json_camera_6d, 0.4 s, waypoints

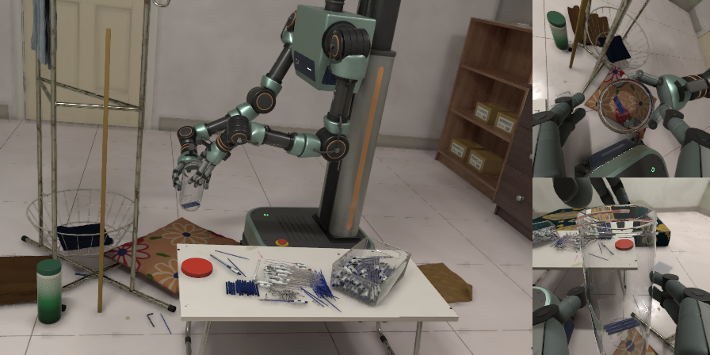R -257 27 1895, 16 74 -65, -96 -3 -28, 74, tips 0 -47 145, 12 44 146, -12 44 146. L -228 -26 1821, -61 51 60, 10 -70 70, 103, tips 0 62 146, 12 -58 147, -12 -58 147. Camera 862, 13 -93 -35
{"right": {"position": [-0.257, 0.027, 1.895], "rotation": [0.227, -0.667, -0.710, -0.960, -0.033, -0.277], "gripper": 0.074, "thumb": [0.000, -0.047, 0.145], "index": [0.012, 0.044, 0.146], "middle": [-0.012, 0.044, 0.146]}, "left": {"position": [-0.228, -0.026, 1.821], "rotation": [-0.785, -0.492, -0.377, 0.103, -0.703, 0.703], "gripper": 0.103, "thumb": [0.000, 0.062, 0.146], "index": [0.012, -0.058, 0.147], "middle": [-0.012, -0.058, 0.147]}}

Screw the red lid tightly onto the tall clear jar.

{"right": {"position": [-0.257, 0.026, 1.895], "rotation": [0.228, -0.666, -0.711, -0.960, -0.033, -0.277], "gripper": 0.059, "thumb": [0.000, -0.012, 0.137], "index": [0.012, 0.014, 0.140], "middle": [-0.012, 0.014, 0.140]}, "left": {"position": [-0.217, 0.010, 1.759], "rotation": [-0.848, -0.375, -0.374, -0.037, -0.663, 0.748], "gripper": 0.106, "thumb": [0.000, 0.062, 0.145], "index": [0.012, -0.061, 0.147], "middle": [-0.012, -0.061, 0.147]}}
